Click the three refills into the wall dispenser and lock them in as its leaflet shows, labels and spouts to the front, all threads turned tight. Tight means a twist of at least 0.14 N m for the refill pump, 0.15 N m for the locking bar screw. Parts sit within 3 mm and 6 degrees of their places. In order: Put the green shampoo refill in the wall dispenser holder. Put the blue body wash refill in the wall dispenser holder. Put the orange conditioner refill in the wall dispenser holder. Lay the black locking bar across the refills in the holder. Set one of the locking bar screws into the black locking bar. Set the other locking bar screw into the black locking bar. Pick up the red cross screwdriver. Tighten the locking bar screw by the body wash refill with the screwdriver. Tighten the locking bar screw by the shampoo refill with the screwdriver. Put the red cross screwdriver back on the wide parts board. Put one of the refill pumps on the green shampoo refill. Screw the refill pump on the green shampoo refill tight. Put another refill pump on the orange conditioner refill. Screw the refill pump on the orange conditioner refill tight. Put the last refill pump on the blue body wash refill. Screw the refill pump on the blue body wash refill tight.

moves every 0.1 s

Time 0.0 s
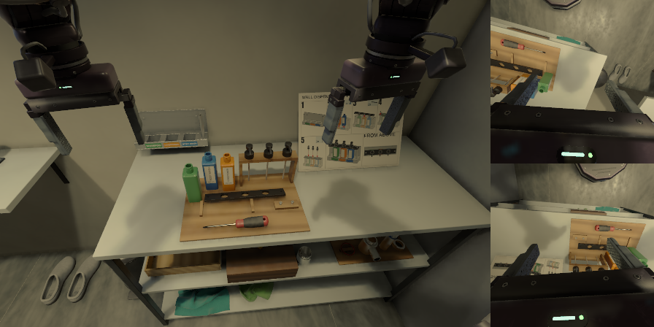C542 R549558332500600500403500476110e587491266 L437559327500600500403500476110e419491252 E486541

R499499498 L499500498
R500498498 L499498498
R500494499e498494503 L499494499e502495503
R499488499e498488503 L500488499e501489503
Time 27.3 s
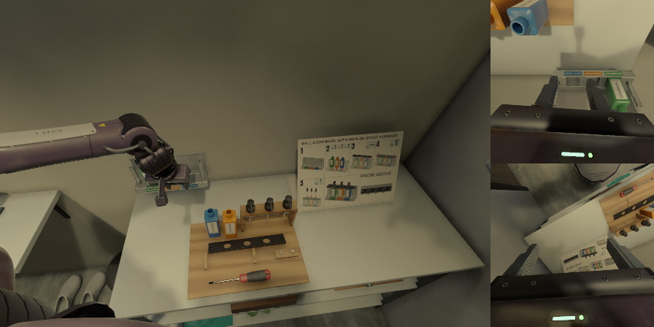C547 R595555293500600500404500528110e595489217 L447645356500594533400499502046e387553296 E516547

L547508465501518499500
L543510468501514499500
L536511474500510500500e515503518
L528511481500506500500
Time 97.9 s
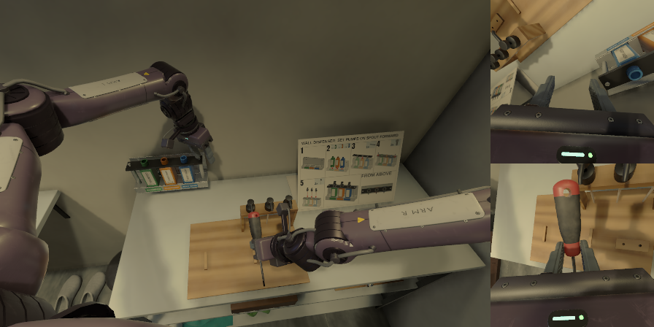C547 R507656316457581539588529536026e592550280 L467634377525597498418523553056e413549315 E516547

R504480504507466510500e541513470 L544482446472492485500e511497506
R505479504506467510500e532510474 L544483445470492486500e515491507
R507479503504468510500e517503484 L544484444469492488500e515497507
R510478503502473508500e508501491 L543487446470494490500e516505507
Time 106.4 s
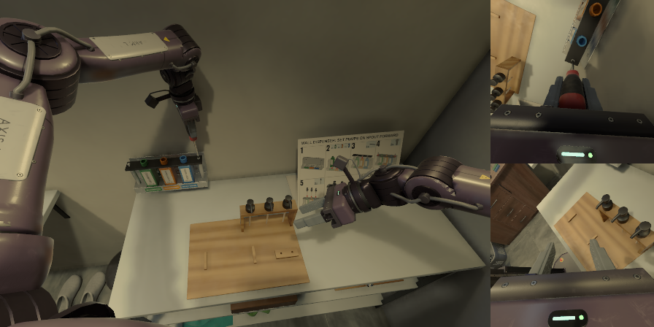C548 R532627319426567505541538583056e616542254 L454618393499600508467492594029e429531318 E516547

L499501498500534503500
hold
hold
hold
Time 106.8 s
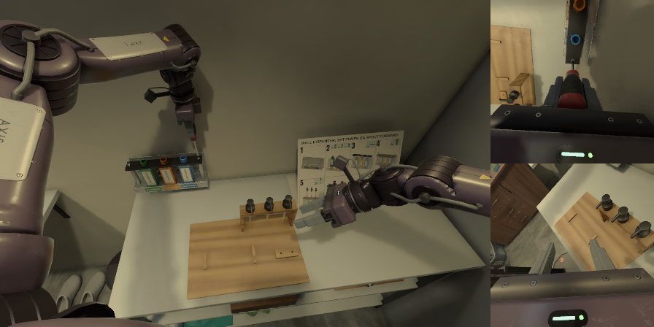C548 R532626320426567505541538583056e616542254 L454618393499600508486492599029e429531318 E516547

L500499498500500500500
L500497498500496500500
L500496498500475498500
L501497498501453496500
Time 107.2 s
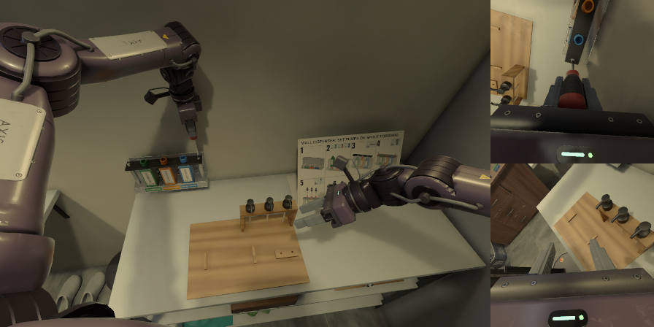C548 R532626319426567505541539583056e616542254 L454617393499600508461492592029e429532318 E516547

L501499497501444496500
L501499497500443495500
L501499498501443495500e506507503
L501499499501443496500
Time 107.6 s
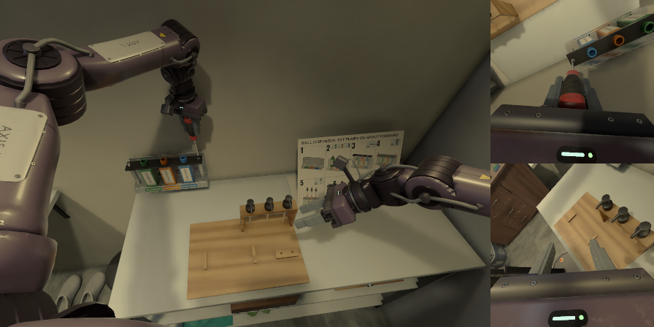C548 R532626319426567505541538583056e617542254 L455617393499600508404496528029e428536319 E516547

L501498499501442496500e509502502
L501500498500446495500
L501501498500467497500
L500504497500489499500
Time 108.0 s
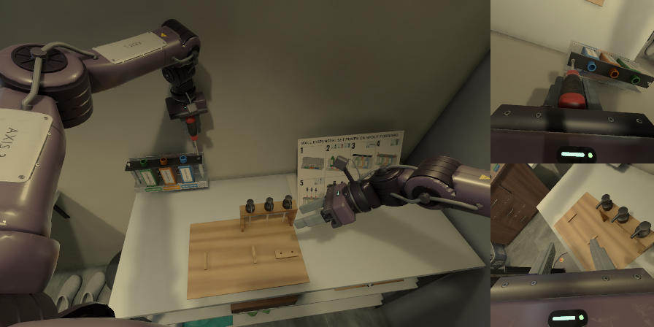C548 R532627319426567505541538583056e616542254 L455618394499600507406501466029e429538319 E516547

hold
hold
L500501498
hold
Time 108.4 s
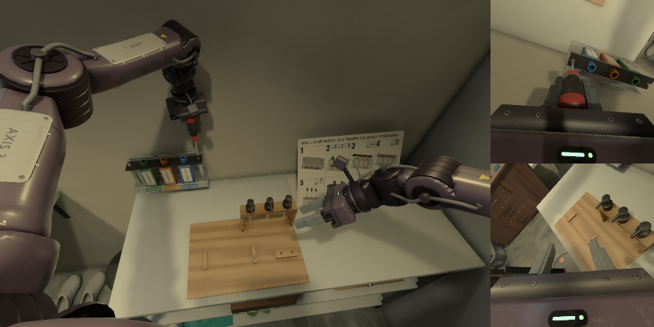C548 R532627320426567505541538583056e616542254 L455618394499600508406501466029e429538320 E516547

L500501498500504500500
L500501497500525502500
L499501497500547503500e505493500
L499502497499556504500
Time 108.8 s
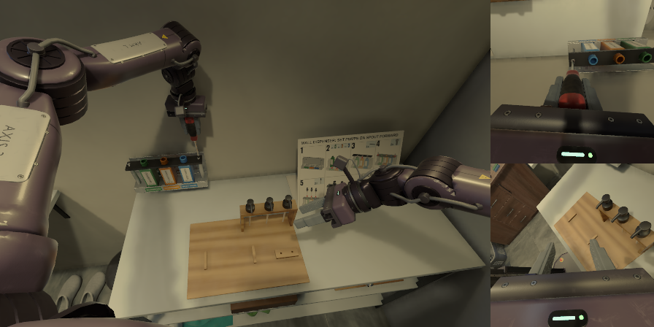C547 R532626320426567505541538583056e616542254 L455618394499600508401498513029e429536319 E516547

L499502497499559504500
L499501498499559505500
L499501498499559505500
L499501498500559504500
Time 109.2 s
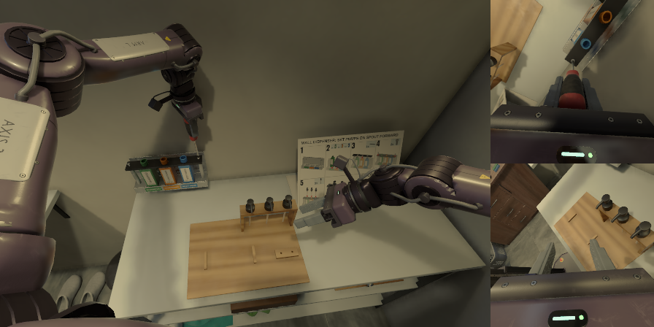C548 R532626320426567505541539583056e616542254 L455618393499600508448493585029e430532318 E516547

L498501498500555504500e503500501
L499499498500534502500
L499497498500508500500
L501496498500478498500
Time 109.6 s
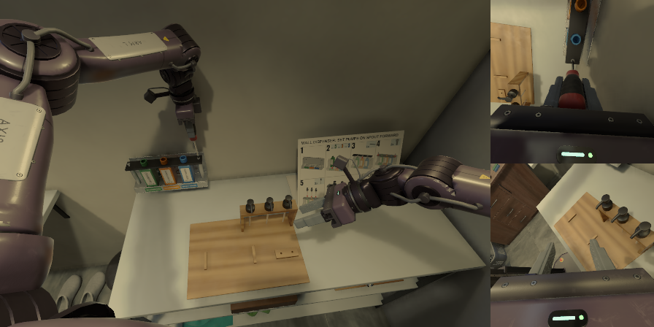C548 R532627319426567505541539583056e617542254 L454617393499600508479492597029e429531318 E516547

L501497498501454497500
R500499498 L501499497501444496500e505510504
L501499497501443495500
L501498498501442495500
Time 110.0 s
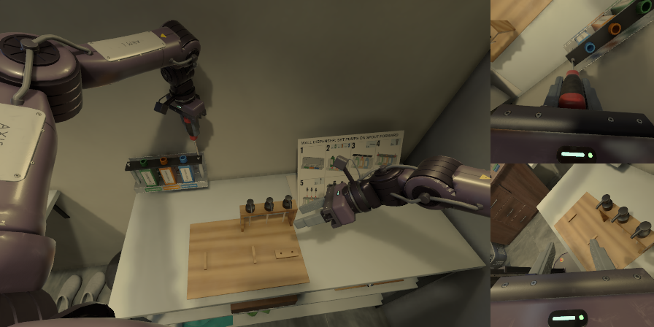C548 R532626319426567505541539583056e616542254 L455617393499600508413495549029e428535318 E516547

L500499499500442495500e509509504
L500500499500443495500
L501499499501447496500e508505503
L500502497500467498500
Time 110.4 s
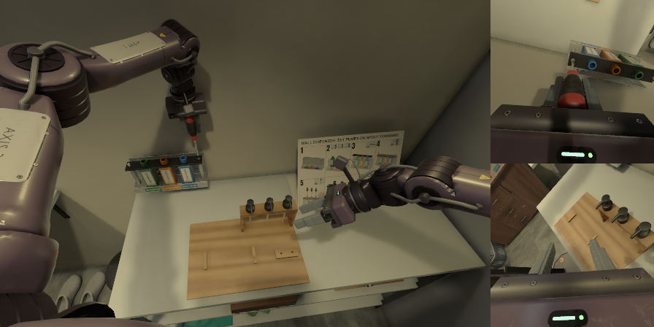C548 R532627319426567505541539583056e616542254 L455618394499600508405501470029e429538319 E516547

L500502497500493500500
L500502497500523502500
L499502497500547503500
L499501497499556504500
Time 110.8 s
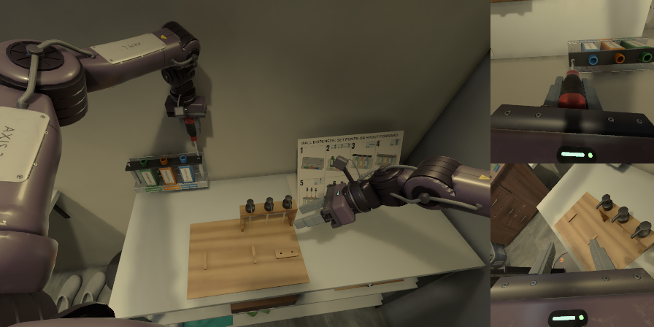C547 R532627320426567505541538583056e616542254 L455618394499600508401498513029e429537319 E516547

L499501497499558505500
L499501498499559505500
L499501498500559505500
L499501498500558505500
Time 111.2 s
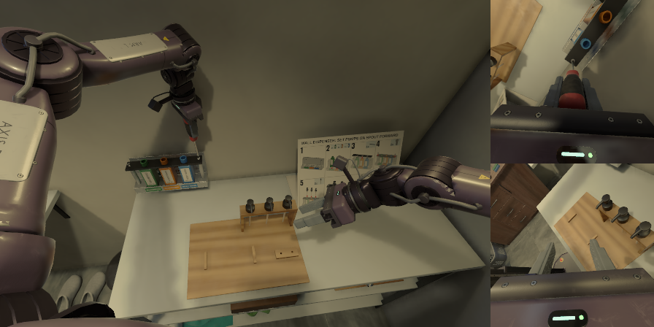C547 R532627320426567505541538583056e616542254 L454618393499600508448493585029e429533319 E516547

L499501498500554504500
L499499498500534503500
L500497498500509501500
L501496498500478498500
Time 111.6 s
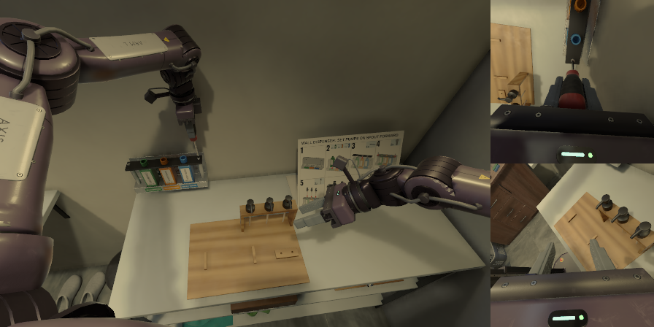C548 R532627319426567505541539583056e616542254 L454618393499600508479492597029e429531317 E516547

L501497498501453496500
L500499497501444496500e505511504
L500499497500443495500
L501499498500443495500
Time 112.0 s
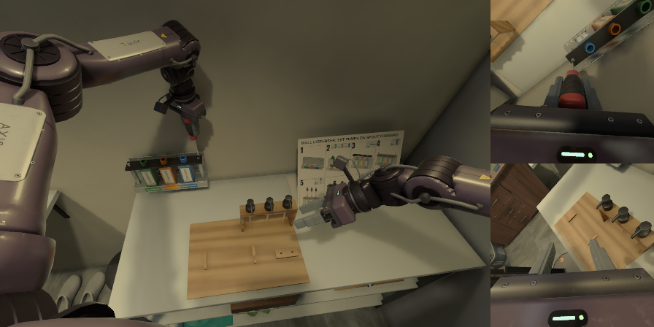C548 R532626319426567505541538583056e616542254 L455617393499600508413495549029e428534318 E516547

L501499499500442496500
L501499499501442496500e509505503
L501500498501446496500
L500501498501467497500
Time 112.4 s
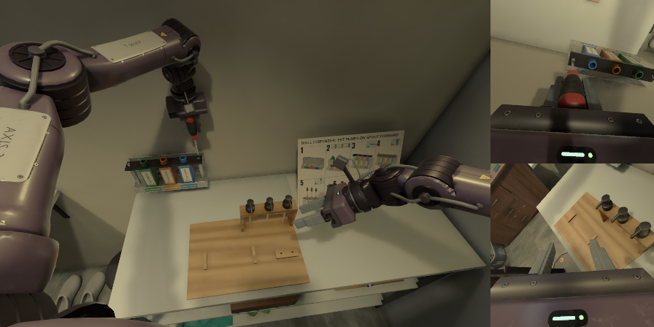C548 R532626319426567505541539583056e616542254 L455617393499600507405501470029e429537319 E516547

L499504497500493499500
L500502497500523501500
L500502497500547503500e507493501
L499501497499556504500
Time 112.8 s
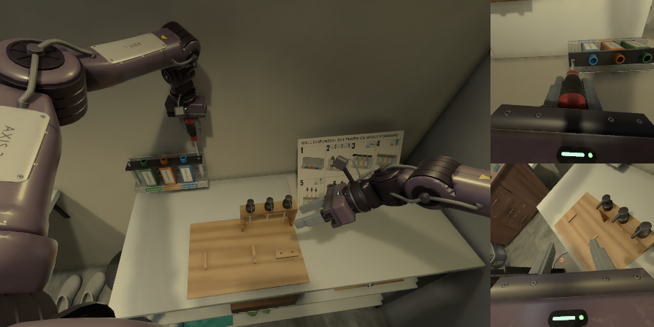C547 R532627320426567506541538583056e617542254 L455618394499600508401498513029e429536319 E516547

L499501497499559505500
L499501498499559505500
L499501498500558505500
L499501497500558505500
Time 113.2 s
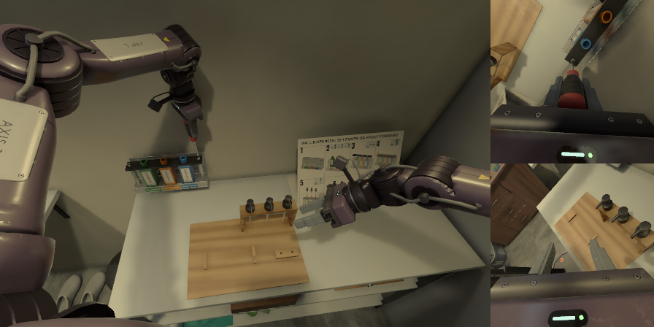C547 R532627320426567505541539583056e616542254 L454618393499600508448493585029e429533318 E516547

L499501498500555504500e505500501
L499499498499534503500
L500497498500507501500
L500496498500477498500
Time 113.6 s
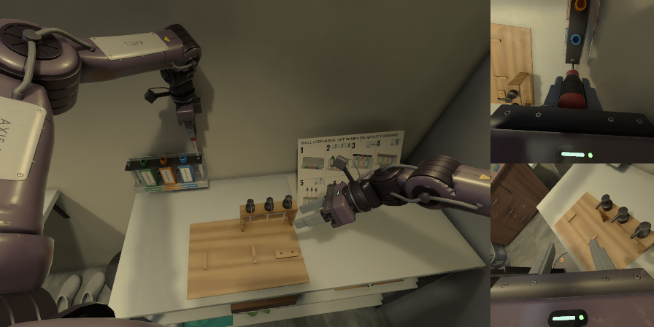C548 R532626319426567505541539583056e616542254 L454618393499600508479492597029e430531318 E516547

L501496498501454496500
L501499497501444496500
L501499497501443495500
L500499498501442495500e507511505
